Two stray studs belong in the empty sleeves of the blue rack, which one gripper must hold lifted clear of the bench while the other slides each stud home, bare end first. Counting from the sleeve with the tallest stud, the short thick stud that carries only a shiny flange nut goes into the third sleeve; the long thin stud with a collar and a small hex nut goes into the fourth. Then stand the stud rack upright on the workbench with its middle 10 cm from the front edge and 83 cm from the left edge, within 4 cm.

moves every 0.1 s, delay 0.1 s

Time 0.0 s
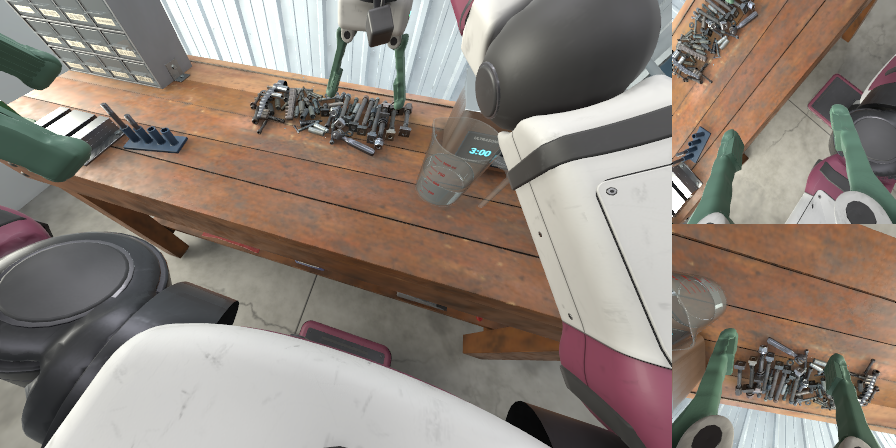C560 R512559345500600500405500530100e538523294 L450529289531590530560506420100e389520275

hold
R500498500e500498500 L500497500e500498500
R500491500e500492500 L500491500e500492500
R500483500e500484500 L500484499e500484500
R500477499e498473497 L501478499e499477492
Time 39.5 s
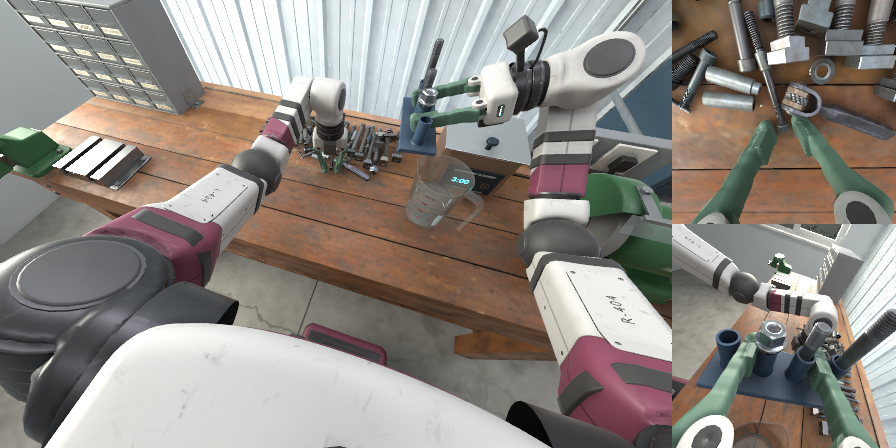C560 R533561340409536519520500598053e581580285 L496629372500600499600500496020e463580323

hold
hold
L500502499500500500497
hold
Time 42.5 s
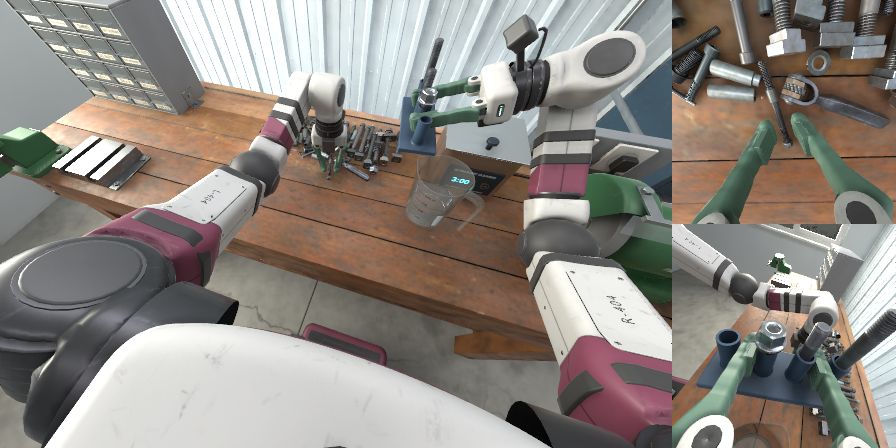C560 R533561340409536519521500598053e581580285 L495626371500600498600500494019e462581322

hold
L499501499
L499503500501500499500
L498504500502500499500
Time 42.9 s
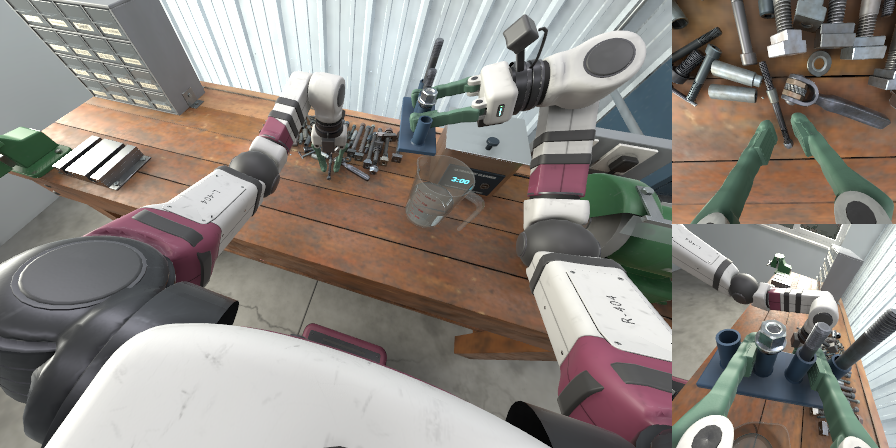C560 R533561340409536519520500598053e581580285 L495626371500600498600500494019e462581322

L498504499
L499505499
L500505499
L500504499
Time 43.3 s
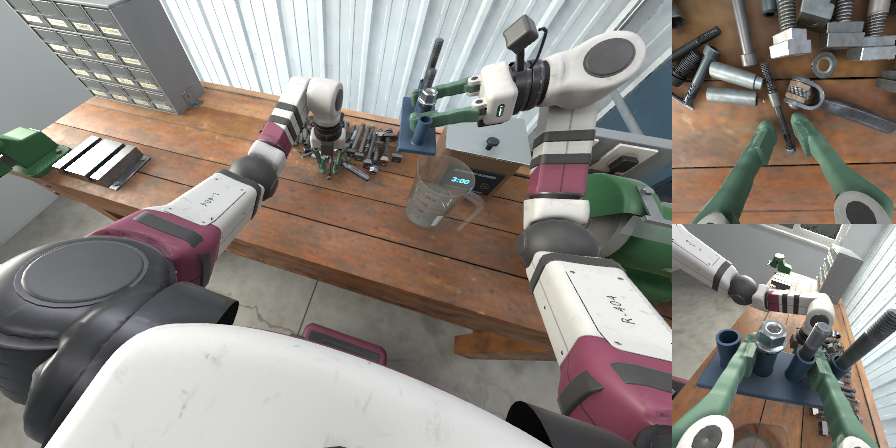C560 R533561340409536519520500598053e581580285 L495628371501600500600499494019e461583321

L500504499
L500504499500499500500
L500504499500499500490
L500504499500500500490
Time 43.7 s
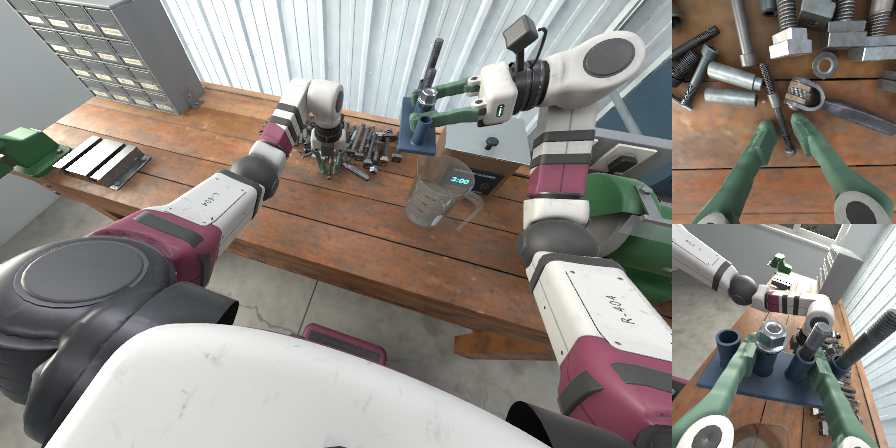C560 R533560340409536519520500598053e581580285 L495629372500600500600500494019e462583322

L500504499500500500490
hold
L500504499500500500487
hold
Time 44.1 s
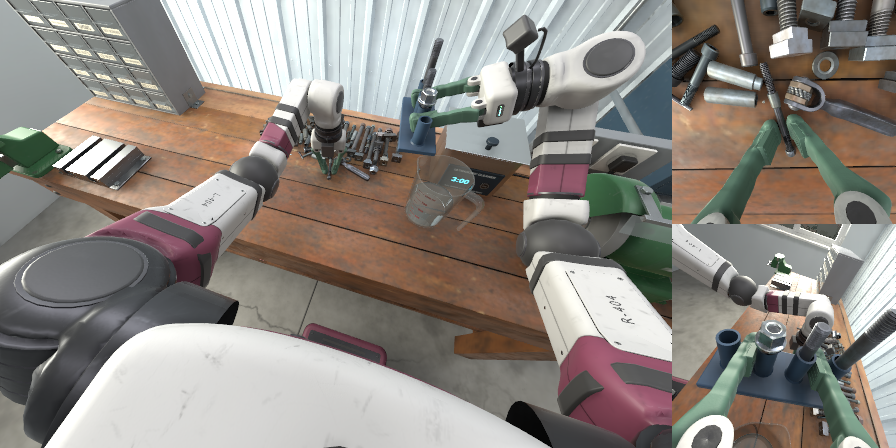C560 R533561340409536519520500598053e581580285 L495629372500600501600500494010e462583322

hold
hold
hold
hold
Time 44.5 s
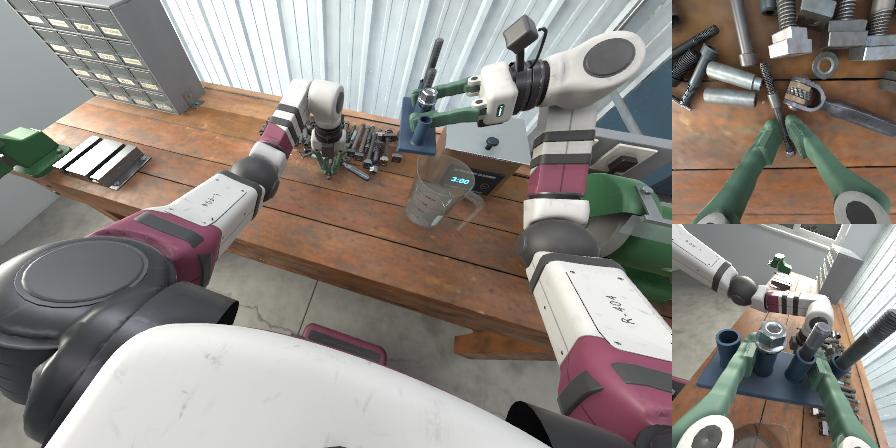C560 R533560340409536519520500598053e581580285 L495629372500600501600500494006e462583321

L499502499
L499501499
L500498499
L500496499
L500494499
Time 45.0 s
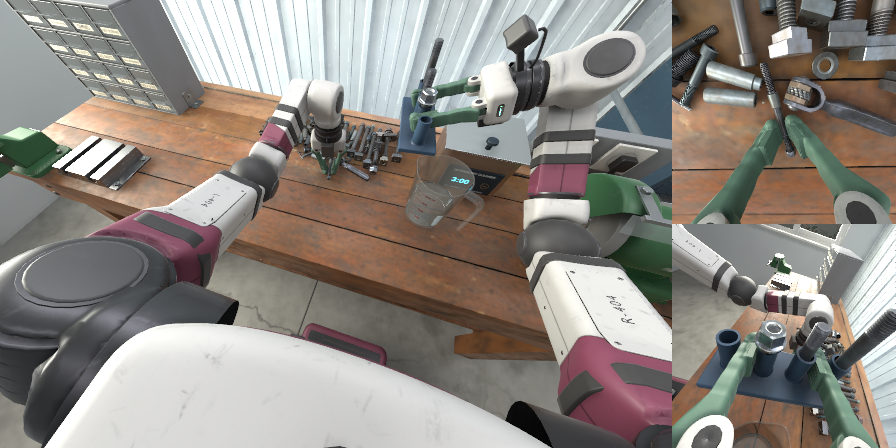C560 R533561340409536519520500598053e581580285 L495629371500600500600500494006e461583321

L499492498
L499488497
L498483496
L499476495499499498500
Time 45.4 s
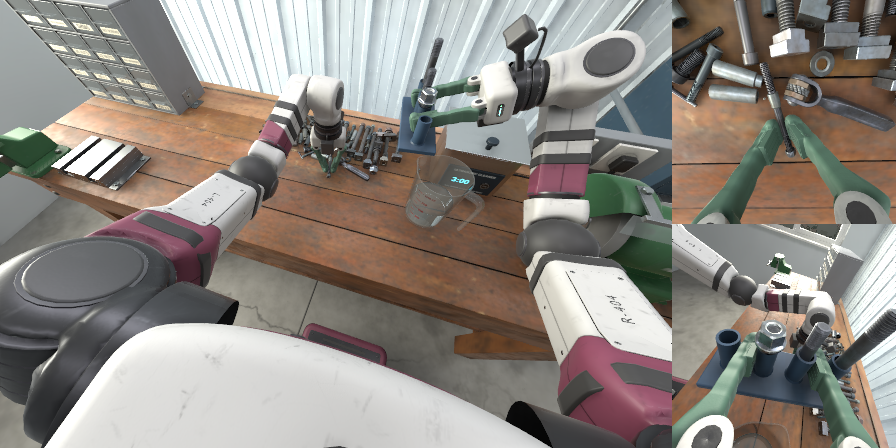C560 R532561340409536519520500598053e581580285 L495627371500600501600500494006e461583321

L500473494499498497500
L504474492498495493500
L508476491497491488500
L512475489495487483500
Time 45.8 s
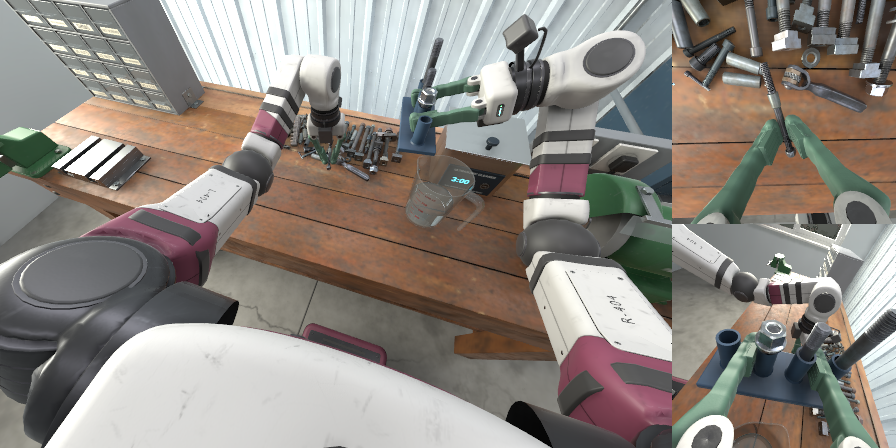C560 R532561340409536519520500598053e581580285 L495615369506600499600494499006e459580323

L515471487492484479500
L517466484489483477500
L518462481488483477500
L516459479486484478500
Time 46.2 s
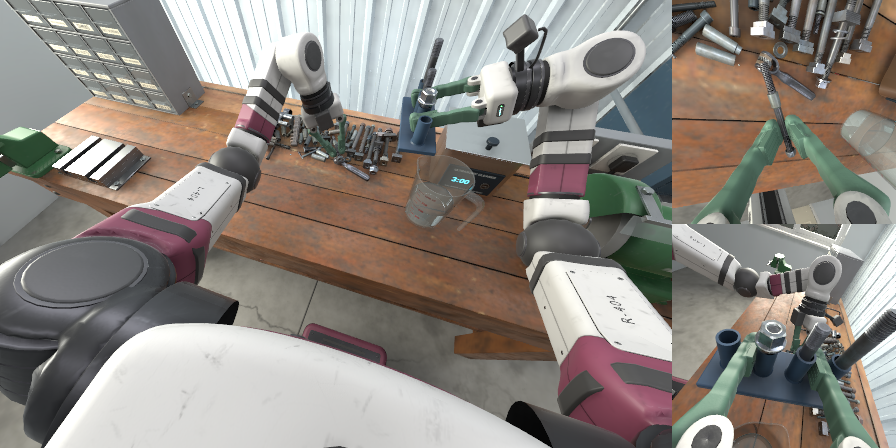C560 R532561340409536519520500598053e581580285 L502603363535593493592467523006e453579323

L515457478484485479500
L515455478482486480500
L514455477481486481500
L513455476480487483500
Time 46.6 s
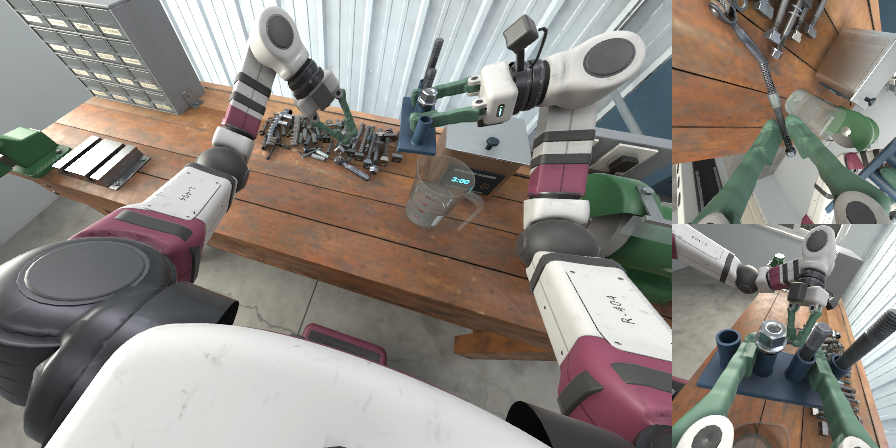C560 R533561340409536519520500598053e581580285 L509585355564575486570450552006e447579323

L512455475480488484500
L513455475479489485500
L513456475478489485500
L514455476478489485500
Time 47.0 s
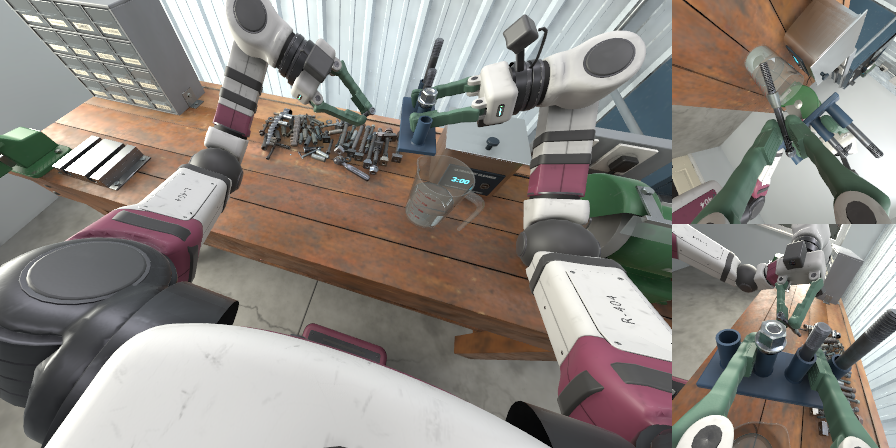C560 R533561340409536519520500598053e581580285 L514568346581556481548455575006e445580323

L514456476478490485500
L513456477478490485500
L513458478479490485500
L513462480482492485500
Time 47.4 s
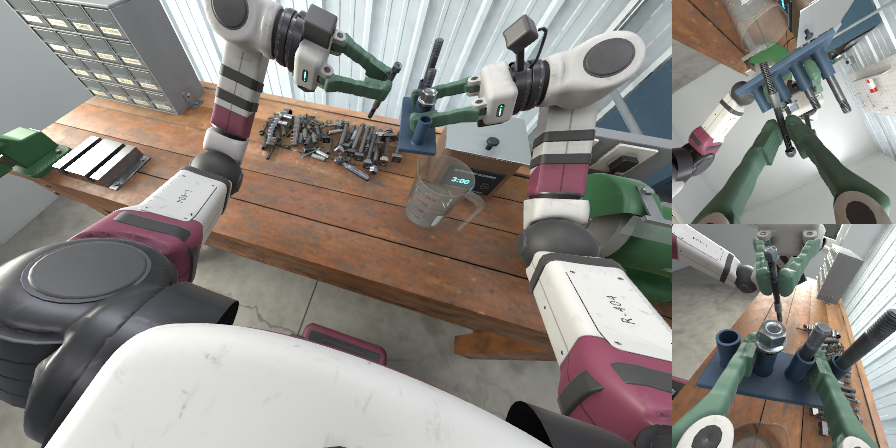C560 R532561340409536519520500598053e581580285 L520546335594527482525478594006e445581322

L514468482485494486500
L520478485490496489500
L525487488493497492500
L522493492496498495500
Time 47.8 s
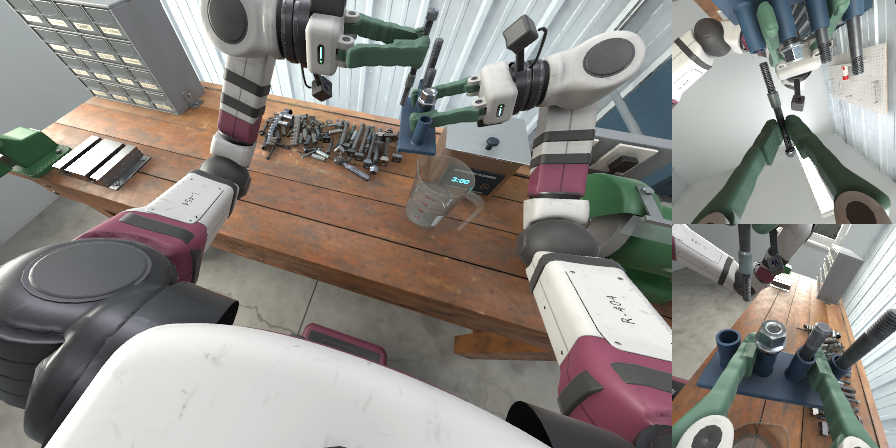C560 R532561340409536519520500598053e581580285 L526534328599507487513496599006e450583322

L515498495
L506500497
hold
hold
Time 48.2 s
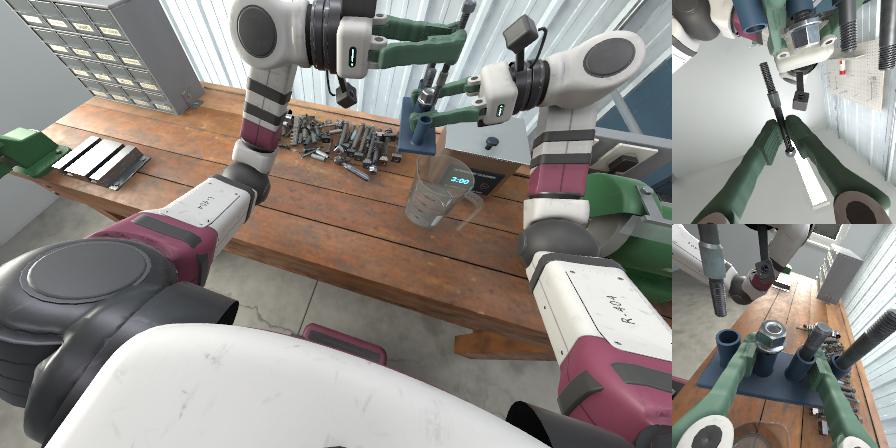C560 R532561340409536519520500598053e581580285 L534532326599500489511500599006e457585320

hold
L500499498
hold
L500502499
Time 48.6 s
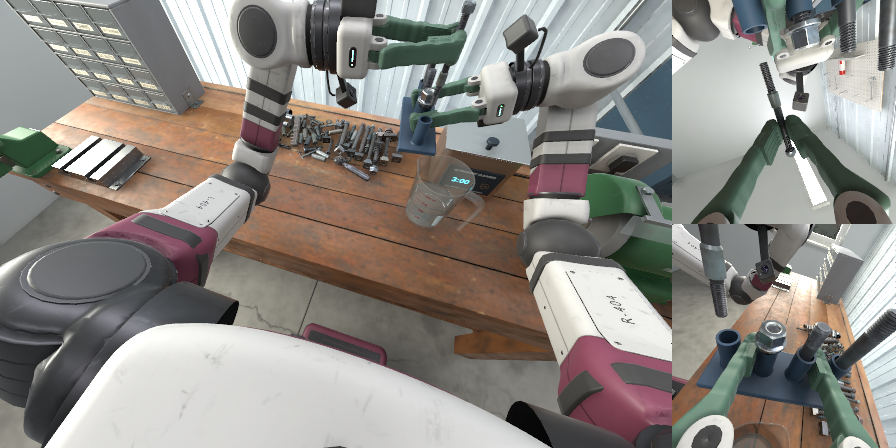C560 R532561340409536519520500598053e581580285 L534532326599501489511500599006e457585320

L499506499
L498510500
L498512500
L499512499
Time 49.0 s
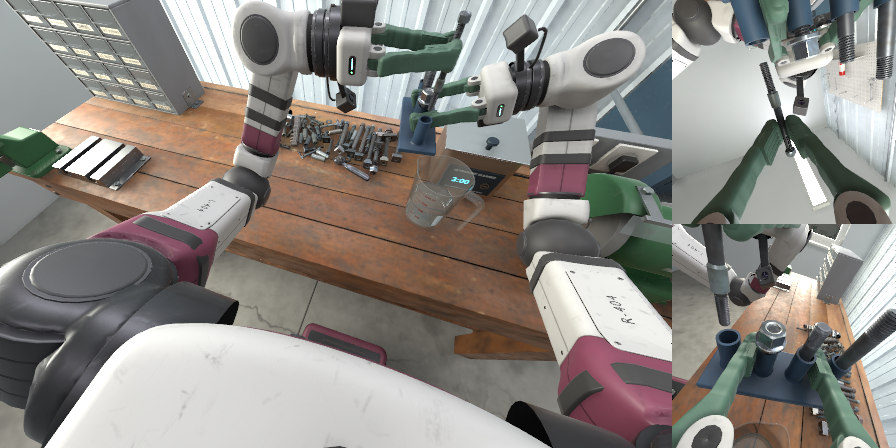C560 R532561340409536519520500598053e581580285 L534534326599500489511500599006e457587319

L500512498
L500513498
L499515498
L499515498
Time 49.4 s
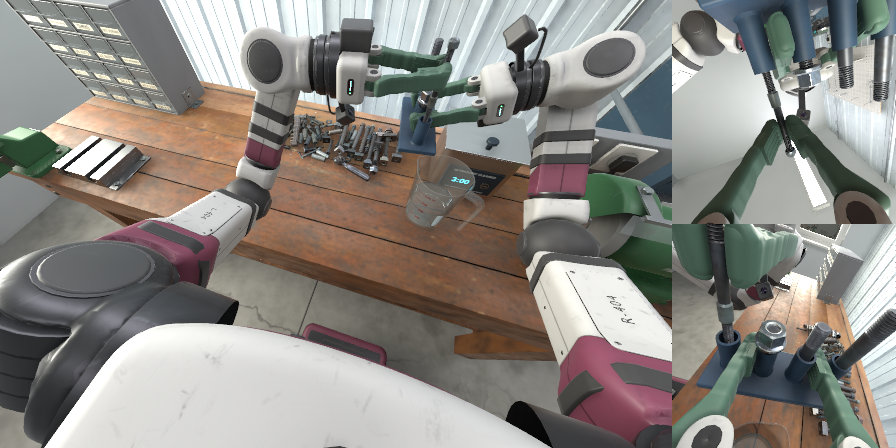C560 R532561340409536519520500598053e581580285 L534540326599500489511500599006e456592316

L499514498
L499511498
L500507498
L500503499500500500510
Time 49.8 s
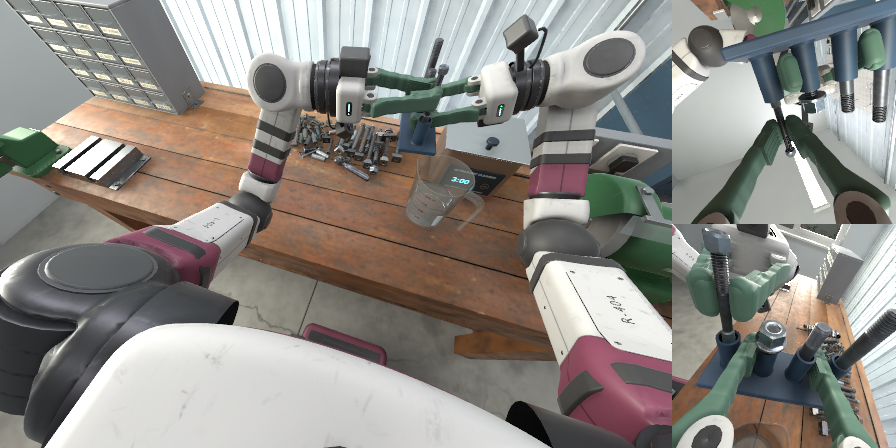C560 R533561340409536519520500598053e581580285 L534547326599500489511500599006e456597312

hold
hold
L499499498
hold
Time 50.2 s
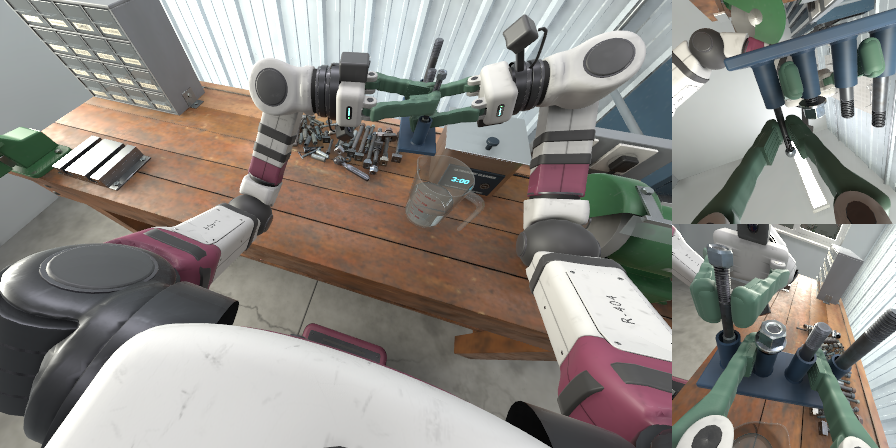C560 R532561340409536519520500598053e581580285 L534548326599500489511500599008e456598311

hold
hold
hold
L489499499
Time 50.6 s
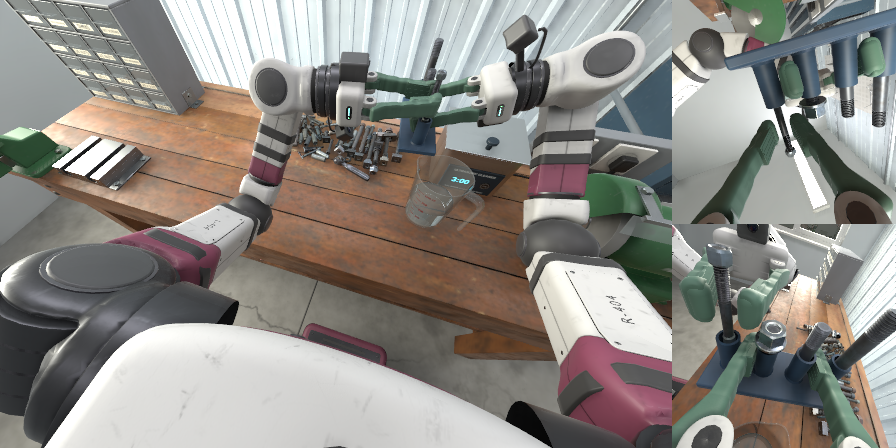C560 R532561340409536519520500598053e581580285 L534548326599500489511500599016e456598311

L478499501501501500500
L473499502505501500500
L476499503511502499500
L487500503518504498500
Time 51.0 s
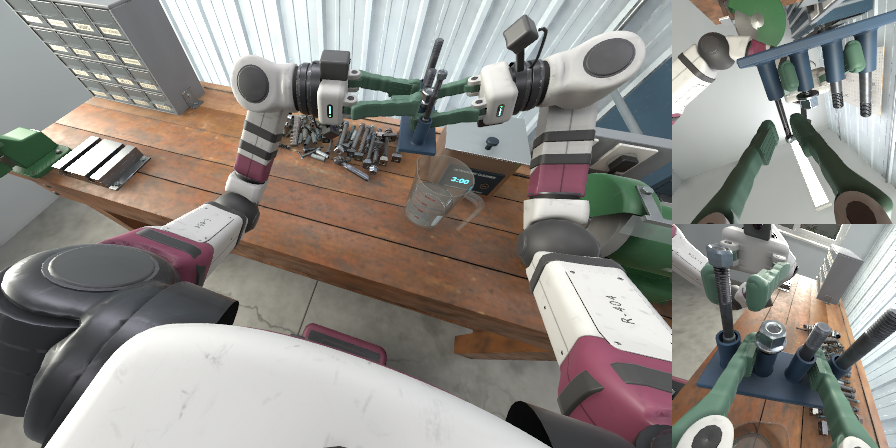C560 R532561340409536519520500598053e581580285 L528548327599501488512499599016e448597312

L498501504525505498540
L503501506531506499540
L503501507535506498540
L501502507537507498540
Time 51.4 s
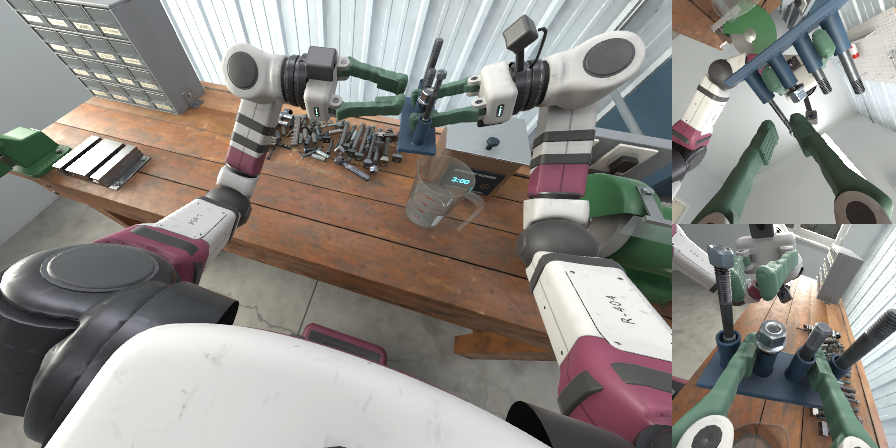C560 R532561340409536519520500598053e581580285 L524548330598504482518462591016e446594314

L500502507538507498540
L499502508539508497540
L499503509539508497500
L499503510538508497500
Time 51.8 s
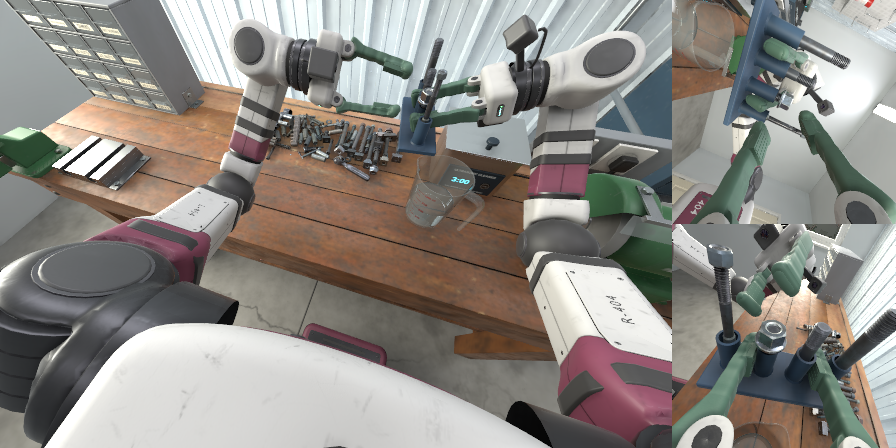C560 R533561340409536519520500598053e581580285 L524549334596513475524419554040e449589318

L499503510538509497500
L498503509538509497500
L498503509538510497500
L498502509539511497500
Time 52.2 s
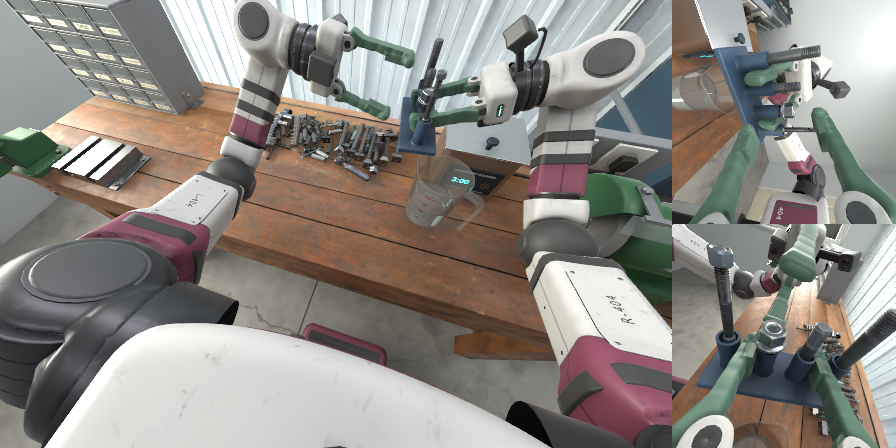C560 R532561340409536519520500598053e581580285 L524551339593523473524403498063e450583322

L499501509539511496500
L500502510538511496500
L501502509538512497500
L502502509538513497500
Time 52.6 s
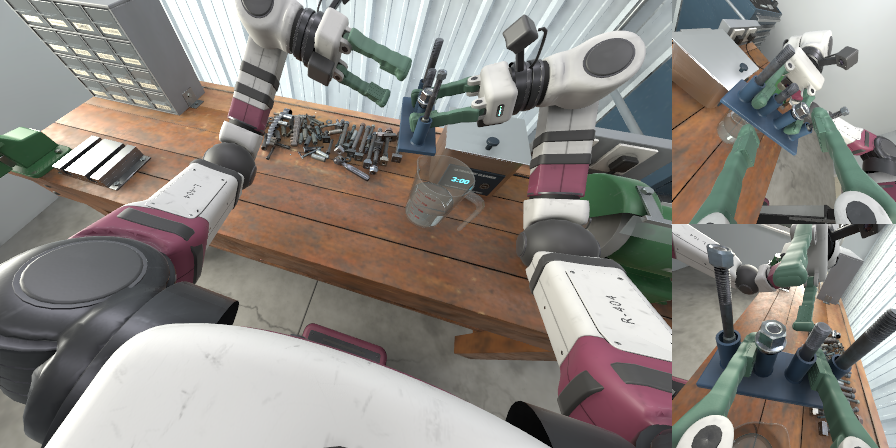C560 R532561340409536519520500598053e581580285 L523553344590534474513420441063e452577324

L504502509537513496500
L506501507536513496500
L507501506533513496500
L507501505528511497500
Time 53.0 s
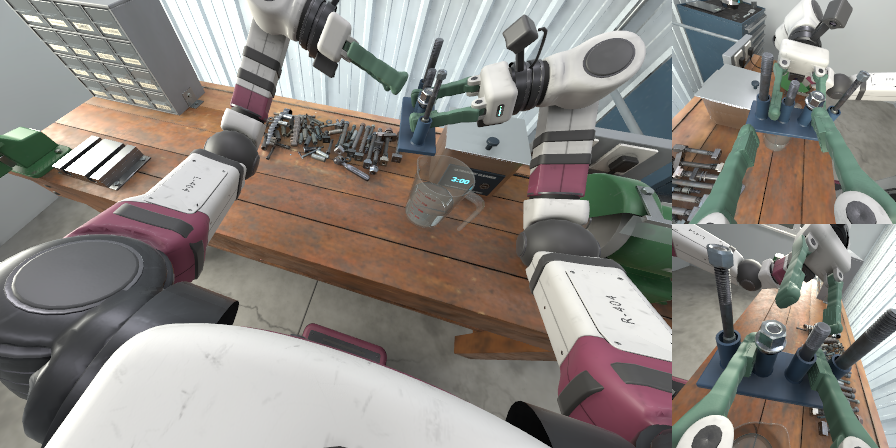C560 R532561340409536519520500598053e581580285 L525554348587543478495463407063e455573326

L507500503522508497500
L505500501515505498500
L503500500509503499500
hold
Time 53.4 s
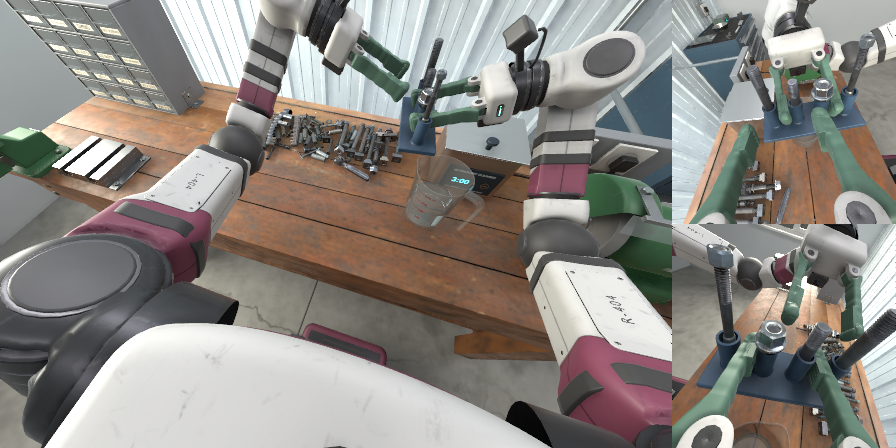C560 R532561340409536519520500598053e581580285 L528554351587546481482495402063e457571326

hold
L499498498500500500500
hold
hold
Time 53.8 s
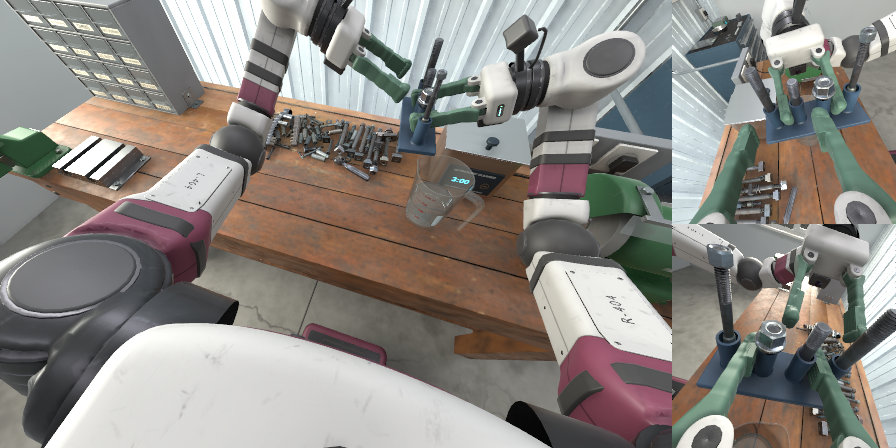C560 R532561340409536519520500598053e581580285 L529554351586547482480500402063e457571326

hold
L505505498
L511510497
L514511496
L515510495
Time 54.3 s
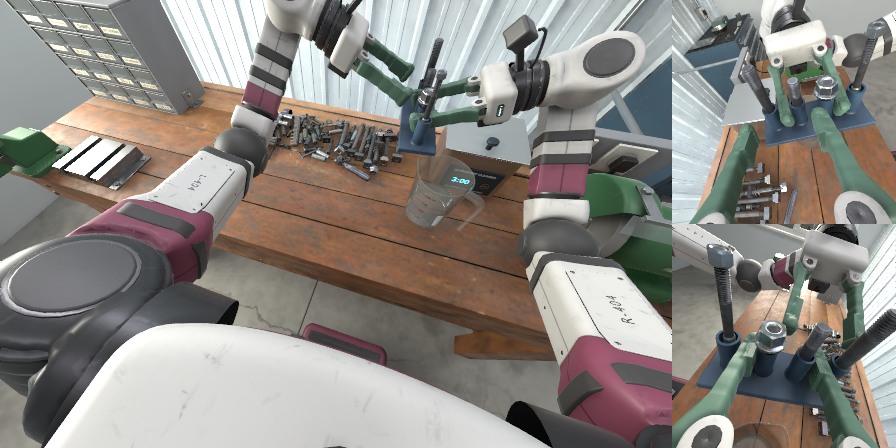C560 R533561340409536519520500598053e581580285 L531557351586547482480500402063e459572326

L515507495
L513504495
L512502495
L510502496501500500460
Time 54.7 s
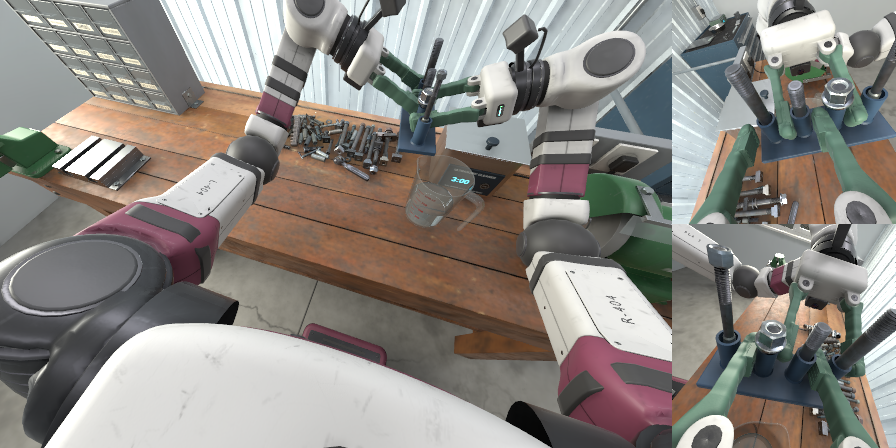C560 R532561340409536519520500598053e581580285 L538560349586547482480500402063e463575324

L507501497501500500460
L504500498500500500460
hold
hold
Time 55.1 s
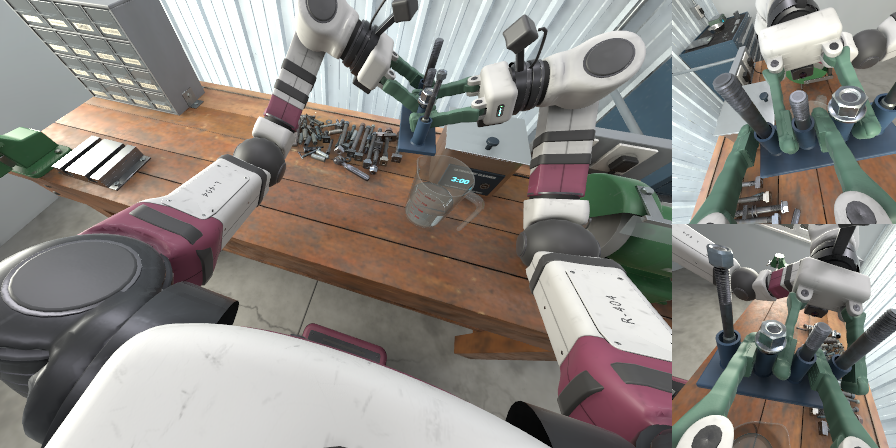C560 R532561340409536519520500598053e581580285 L541561349586547482479500402063e466575324

L499499497500500500460
L499499497500499500460
L499499498500500500490
L499499499500500500490
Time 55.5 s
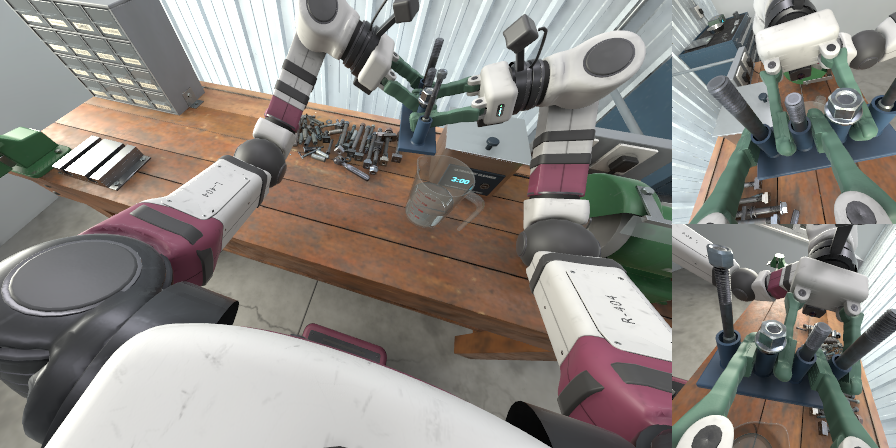C560 R533561340409536519520500598053e581580285 L541561348586547482480500402053e466576324

L499499499500500500490
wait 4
R500497498500500500510
R500498498500500500504
hold
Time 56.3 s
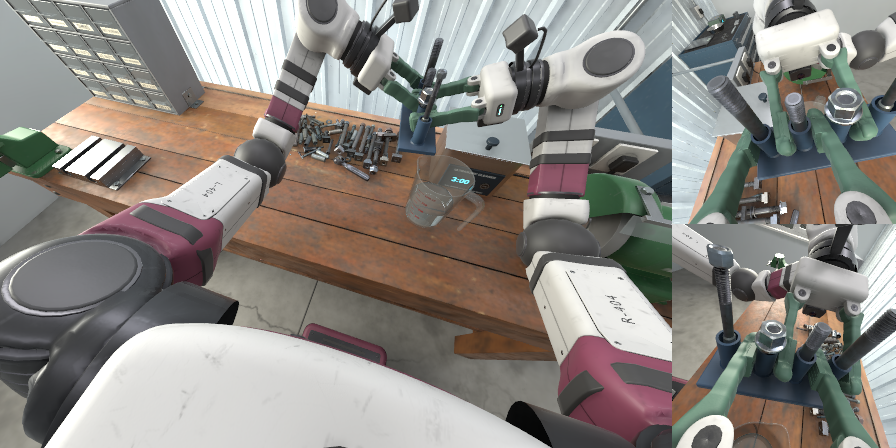C560 R532561341409536519521500598053e581580285 L541561348586547482479500402053e466576324

hold
hold
hold
R500501498 L499495498
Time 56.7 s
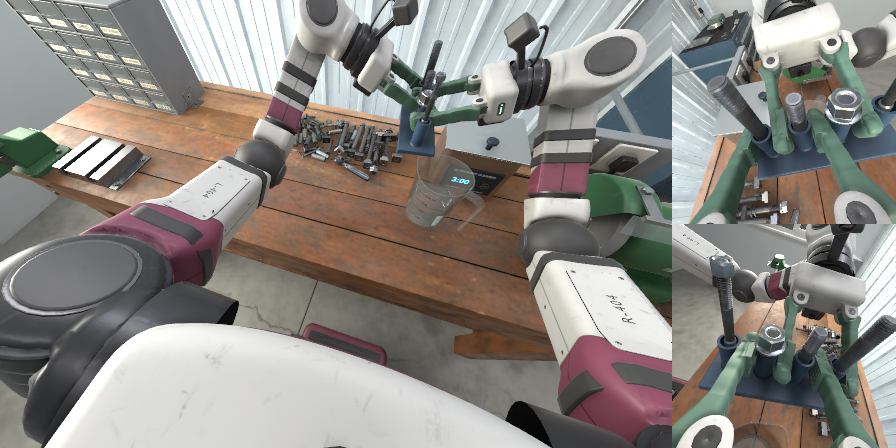C560 R532560340409536519520500598057e581579285 L541562348586547482479500402053e466576323

R500502498
R500503498 L499495498
L499495498
L498495499
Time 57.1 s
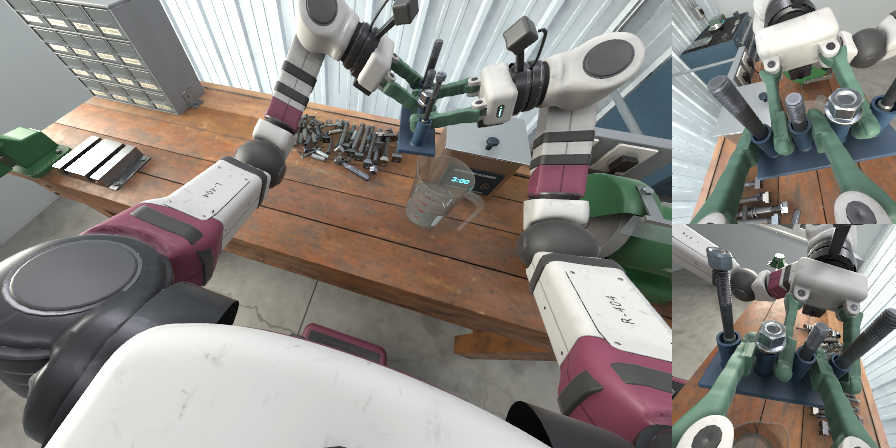C560 R533561340409536519521500598057e581580285 L541562348586547482479501402053e466576324

L496496499
L490497500
L482497502499500500500
L476498503
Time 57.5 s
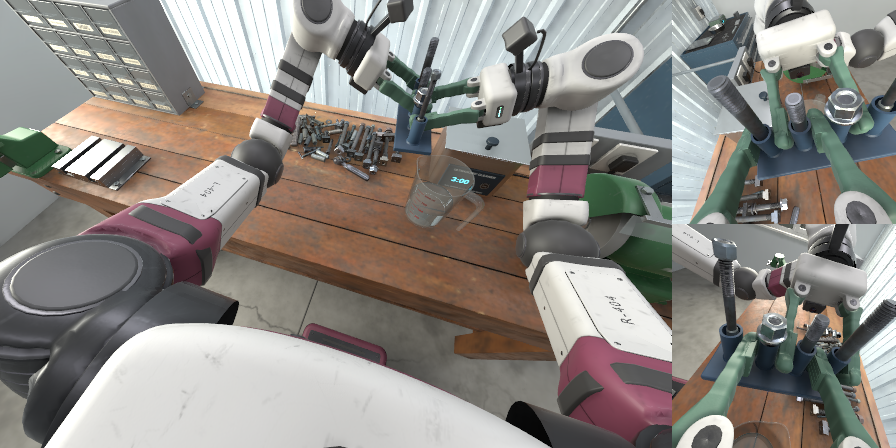C560 R533561340409536519521500598057e581580285 L539561348586547482480501402053e464576324

L473498503
L472501503
L471505503
L467512502499499500500
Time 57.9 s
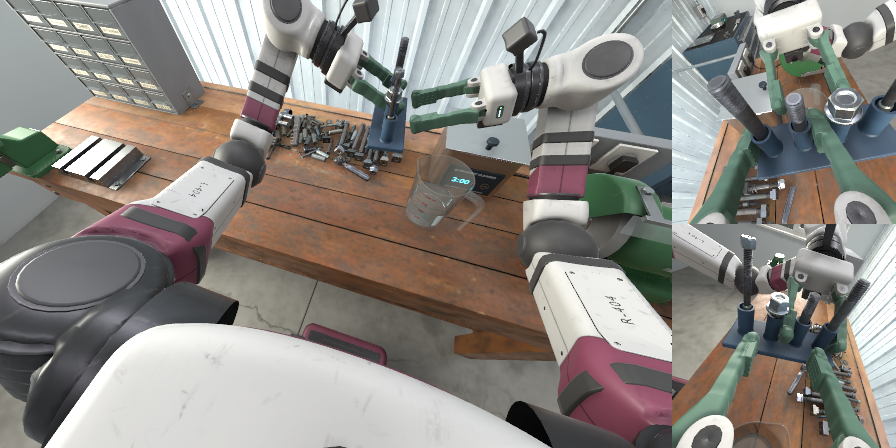C560 R533561340409536519520500598057e581580285 L527562351587547483480501402053e456577324

R500499498 L462518501499498500500
R501498498500500500523 L458523500499498500500
R503497497 L455525500499497500500
R507496496 L453527500499497500500
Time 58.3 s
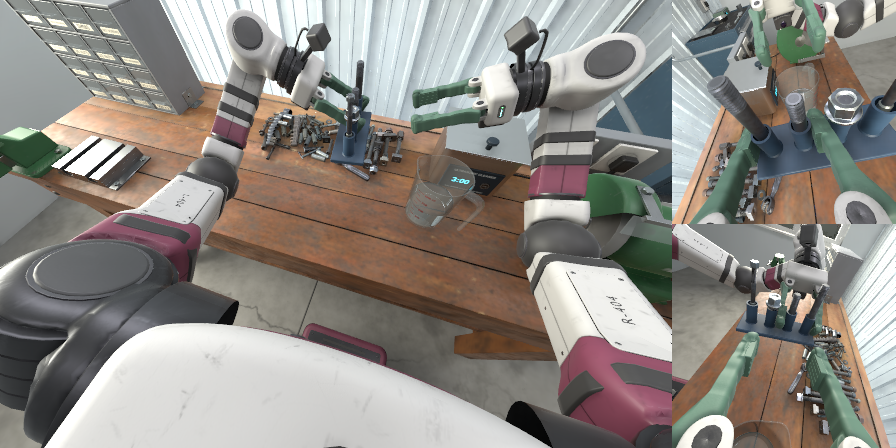C560 R533561340409536519520500598058e582580285 L510572352587547485483501402053e442583321

R511495496 L453527499499497501500
R514494496 L454527499499496501500
R515493495 L453527498499495500500
R514493495 L453527498499494500500
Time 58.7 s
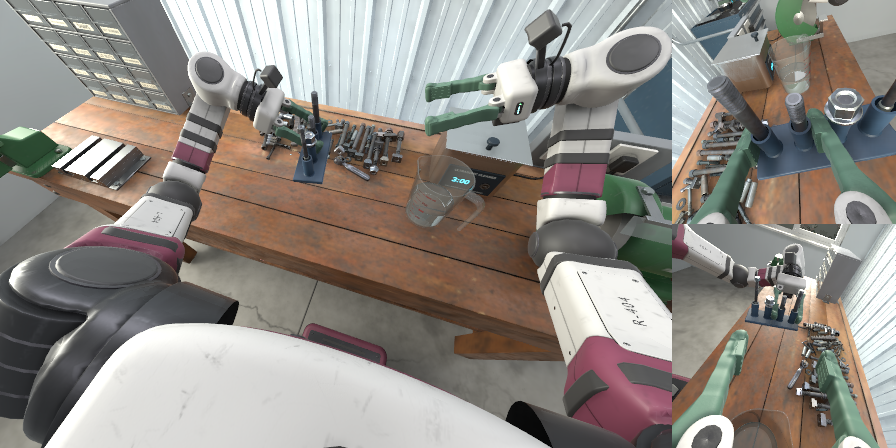C560 R538559339409536519520500598080e585578284 L490585352588547490488501401053e424589311

R513493495 L452527497499494500500
R511495496 L452526497499494500500
R508496496 L452525498499493501500
R506497497 L453525498499492501500
